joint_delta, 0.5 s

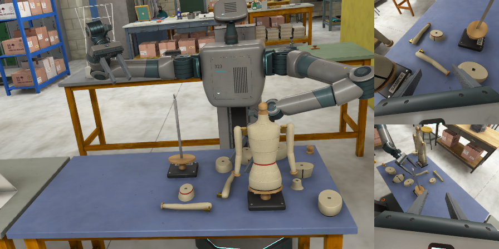R joints 89 87 -45 116 -58 87 -11, 453 -406 432, 43 52 -74, 77 -64 0, 59. L joints 89 45 -114 139 -149 49 65, 496 62 72, 42 -53 -74, -78 -62 0, 100. Torso joints 590. Base. Camera 1790 232 759, -90 -26 -36, -23 97 -10

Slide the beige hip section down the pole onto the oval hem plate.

R500499500500499501500500 L559653501461594568557500 B500500500
